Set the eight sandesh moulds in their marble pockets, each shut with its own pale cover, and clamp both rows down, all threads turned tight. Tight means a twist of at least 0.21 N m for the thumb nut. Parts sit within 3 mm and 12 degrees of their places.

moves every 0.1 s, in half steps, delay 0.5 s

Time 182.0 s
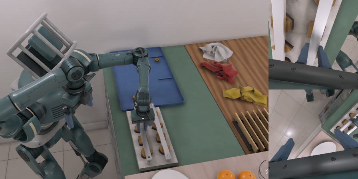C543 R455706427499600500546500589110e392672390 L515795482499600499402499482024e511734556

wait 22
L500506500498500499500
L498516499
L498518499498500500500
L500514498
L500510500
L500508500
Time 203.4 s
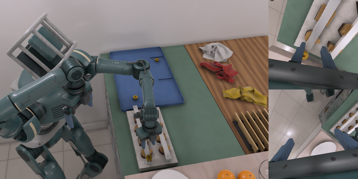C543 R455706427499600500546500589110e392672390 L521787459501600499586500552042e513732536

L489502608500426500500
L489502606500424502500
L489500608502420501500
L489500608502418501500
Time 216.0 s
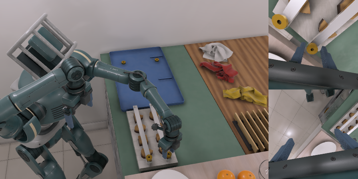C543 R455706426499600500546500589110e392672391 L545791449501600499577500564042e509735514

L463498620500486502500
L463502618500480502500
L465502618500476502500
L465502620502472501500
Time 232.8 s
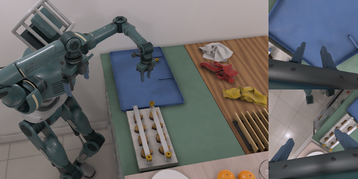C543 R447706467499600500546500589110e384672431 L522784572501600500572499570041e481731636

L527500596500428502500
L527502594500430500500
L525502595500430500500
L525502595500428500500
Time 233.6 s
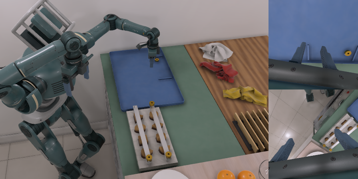C543 R447706467499600500546500589110e384672431 L533784613500600500483500598041e466733647

L526528588500428500500
L522540573502438500500
L516548558502448500500
L510544533502466500500
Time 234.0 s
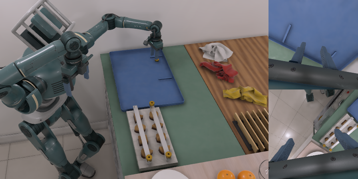C543 R447706467499600500546500589110e384672431 L537786631500600500439500579041e465733647

L505534513500484498500
L503520503
L500508502
hold
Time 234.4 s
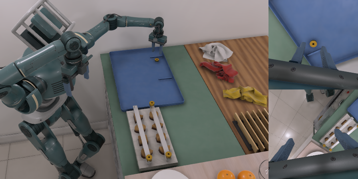C543 R447706467499600500546500589110e384672431 L542793649500600500409500541041e468734645

hold
hold
hold
L500500498
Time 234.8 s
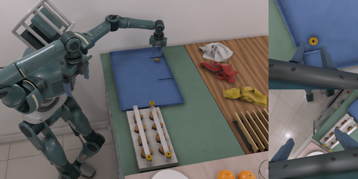C543 R447706467499600500546500589110e384672431 L543799652500600500405500530041e469734645

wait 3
L500520500500498502500
L500538500
L500548500500498500500
L500546502
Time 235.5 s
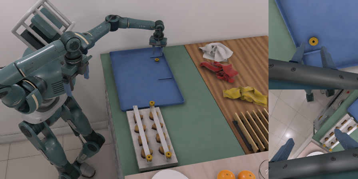C543 R447706467499600500546500589110e384672431 L543799652500600500405500530041e469734645

L500538500
L500528500
L500514500
L500504500
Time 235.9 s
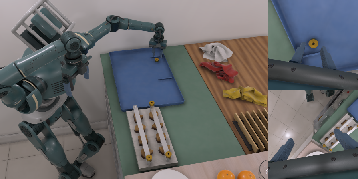C543 R447706467499600500546500589110e384672431 L543807652500600500404500529041e471735644

hold
hold
L500500500500500500477
hold
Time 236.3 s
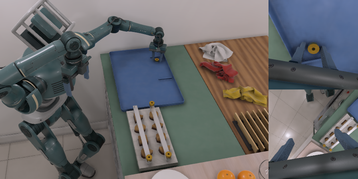C543 R447706467499600500546500589110e384672431 L543812652500600500404500529041e472736643

hold
hold
L500496500
L500474498500502500500
L498446492
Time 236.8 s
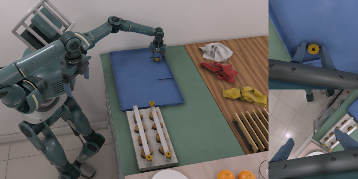C543 R447706467499600500546500589110e384672431 L543812652500600500404500529029e472736643

L491420473500488500500
L484404452500470502500
L475414424500450502500
L470438400500434502500
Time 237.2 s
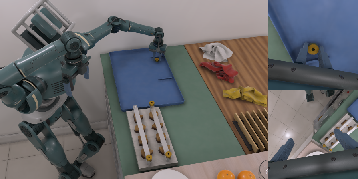C543 R447706467499600500546500589110e384672431 L543810652500600500404500529027e471736643

L466464385500428502500
L464482377499426502500
L461494374499426502500
L462500376499426502500
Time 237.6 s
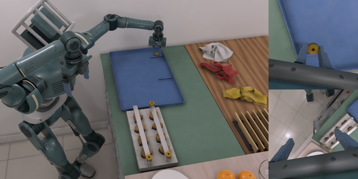C543 R447706467499600500546500589110e384672431 L540792642500600500400500509027e466734647

L461502374499426502500
L463502373500426502500
L463502373500424502500
Re500500500 L464502375500426500500e553498463
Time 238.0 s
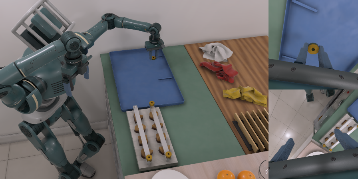C543 R447706467499600500546500589110e384672431 L533786616500600500410500456027e465733647

L461500374498424500500e557494453
L464498375500422500500e562494444
L462502376500422502500
L464502375500422500500
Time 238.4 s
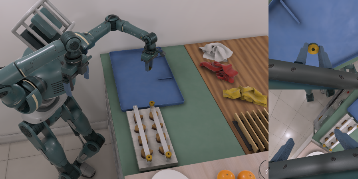C543 R447706467499600500546500589110e384672431 L525786589500600501447500415027e473734642

L464500377500420500500
L464500377500416500500
L467502389500422500500e549496406
L471506404500434500500e537496417
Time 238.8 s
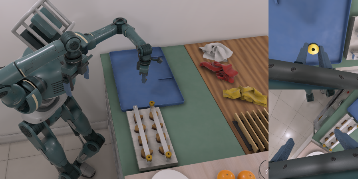C543 R447706467499600500546500589110e384672431 L516787559500600500507500400027e486733630

L478508427498458500500e525500434
L484510450498480500500
L494504477
hold
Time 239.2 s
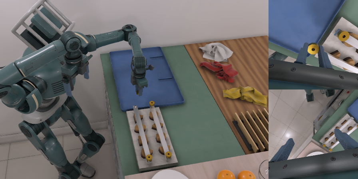C543 R447706467499600500546500589110e384672431 L509787536500600501556500417027e499733610

L500500500
hold
hold
L502502500
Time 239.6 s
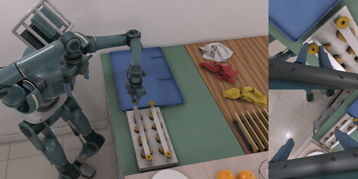C543 R447706467499600500546500589110e384672431 L506789525500600500571500430027e503733599

L502506500
L502508500
L500510500
L500512500
L500512500
L500512500
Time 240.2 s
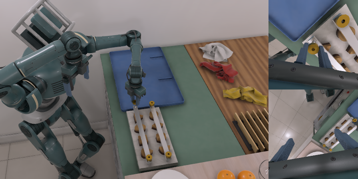C543 R447706467499600500546500589110e384672431 L506789524500600500571500430027e503734599

L500510500
L500510500
L500510500
L500510500
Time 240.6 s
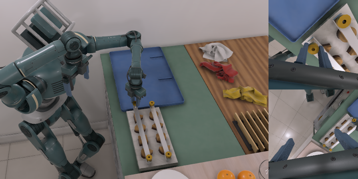C543 R447706467499600500546500589110e384672431 L506791524500600500571500430027e503735599

L500508500
hold
hold
hold
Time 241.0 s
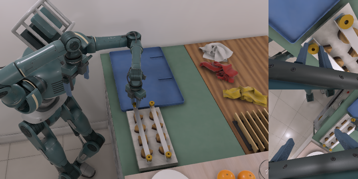C543 R447706467499600500546500589110e384672431 L506794524500600500571500430027e503736599

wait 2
L500504500500548500500
L500504500500596500500
L500504500500616500500
L500504500500618498500e500496500
L500504500500618498500
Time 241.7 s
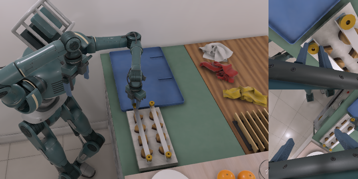C543 R447706467499600500546500589110e384672431 L506795524500600500571500430027e503736599

L500504500500618500500
L500504500500620500500
L500504500500618500500e500492502
L500504500500618500500
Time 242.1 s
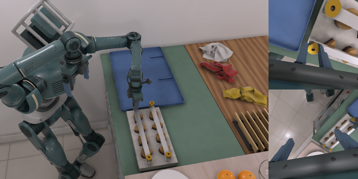C543 R447706467499600500546500589110e384672431 L506795524500600500512500401027e503736599

L500504500500620500500
L500504500500620500500
L500504500500620500500
L500504500500620500500
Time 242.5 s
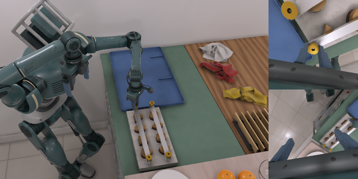C543 R446706467499600500546500589110e384672431 L506795524501600500432500427027e503735599

L500504500500620500500e500494502
L500504500500618500500
L500504500500618500500
L500504500500618500500
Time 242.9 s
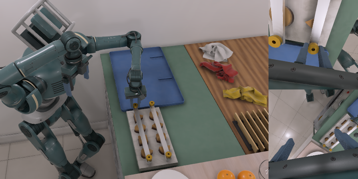C543 R446706467499600500546500589110e384672431 L506795524500600500400500505027e503735599

L500504500500618500500
L500504500498620500500e500496500
L500504500498618500500
L500504500500618500500
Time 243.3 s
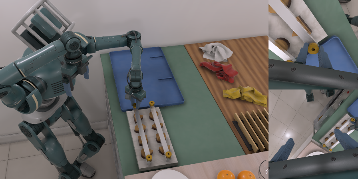C543 R446706467499600500546500589110e384672431 L506795524500600500440500580027e503734599

L500504500500620500500
L500504500500620500500
L500504500500610500500e500496502
L500504500500570500500
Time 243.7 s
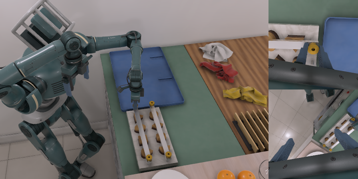C543 R446706467499600500546500589110e384672431 L506795524500600500522500597027e503734599

hold
hold
hold
hold
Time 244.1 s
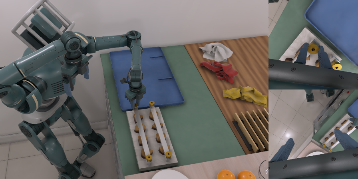C543 R446706467499600500546500589110e384672431 L506795524500600500589500546027e503734599

L500500500
hold
hold
hold
L500500500500500500514
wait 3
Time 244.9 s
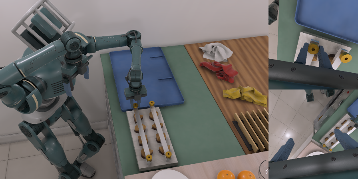C543 R447706467499600500546500589110e384672431 L506795524500600500596500527027e503734599

L500498500
L500480500
L500460500500502500500
L500450500
L500452500
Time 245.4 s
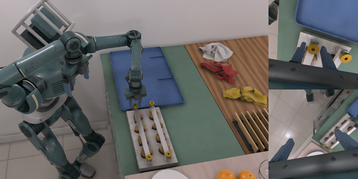C543 R447706467499600500546500589110e384672431 L506795524500600500596500527041e503734599

L500470500
hold
hold
hold
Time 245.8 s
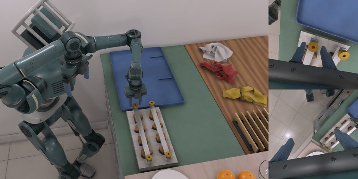C543 R447706467499600500546500589110e384672431 L506788524500600500597500526041e503731599

hold
hold
hold
L500500502
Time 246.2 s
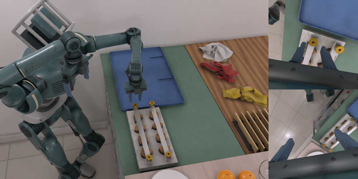C543 R447706467499600500546500589110e384672431 L506784524500600500597500526041e503729599

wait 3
B501499504
B502495514
B505490529
B508486543
B511482556
B512479565
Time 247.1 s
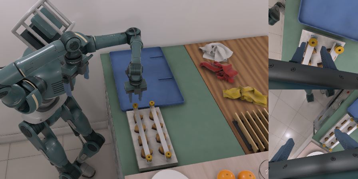C543 R447706467499600500546500589110e384672431 L506784525500600500597500526041e502729599

B513477570
B513476573
B513477571
B512479565
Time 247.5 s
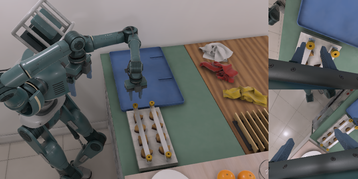C543 R453706467499600500537500593110e397672424 L507784531500600500594500535041e494729606

B511482557
B509485547
B506490533
B503495517
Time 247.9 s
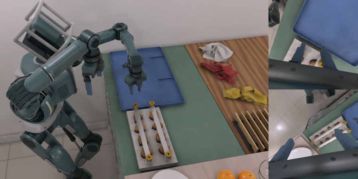C543 R468706471499600500514500599110e421672417 L505784546500600500583500556041e477729615

hold
hold
hold
hold
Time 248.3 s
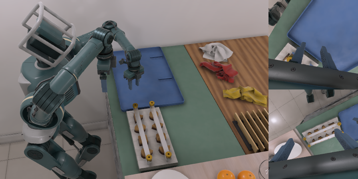C543 R477706475499600500501500600110e438672415 L503784554500600500574500567041e465729619

R521500489500512500460 L503500497
R545502477500522500460 L508500492500496500500
R574508461500530500460 L514500487500474500500
R595512452500534500460e527512507 L517500484500448500500
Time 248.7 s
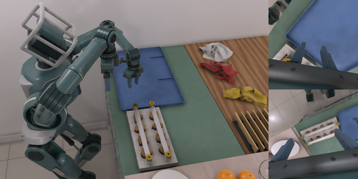C543 R477706476499600500499500600110e439672415 L503784555500600500573500568041e465729619

R602518448500530500460e532512510 L517500482500418500500
R602526448500524500463e541518510 L517500482500394500500
R602538448500518500500e547526510 L518500480500384500500
R602550448498514500500e548530512 L518500480500380500500
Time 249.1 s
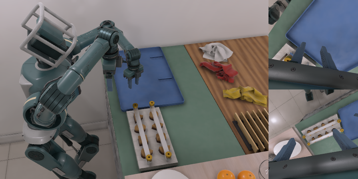C543 R484706473499600500510500600092e442674415 L504784554500600500571500571041e466729618

R595560450499510498500e547534510 L518500480500380500500
R588570457499506498500e546538508 L518500480500382500500
R580582461e546542506 L520498480500380500500
R571590465500498498500e543544501 L520498480500382500500
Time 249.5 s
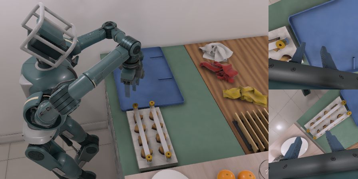C543 R506711462499600501530500595056e451677417 L508784550500600500513500599041e470729613

R562600468500492498500e538548497 L518500480500382500500
R553606472500486498500e537558491 L518500480500382500500
R543610478499482498500e535564484 L517500482500382500500
R536616482500480500500e530562487 L517502482500380500500
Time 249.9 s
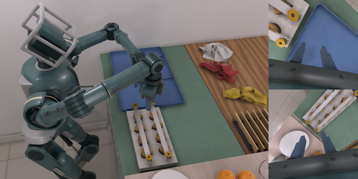C543 R526724452499600500537500593042e461686419 L512784546500600500432500573041e473728609

R526618488500478500500 L518502480502382500500
R519616490500476498500 L519500482502384500500
R512608495500478498500e516560486 L518500480500382500500
R507596498500480498500 L518500480500380500500
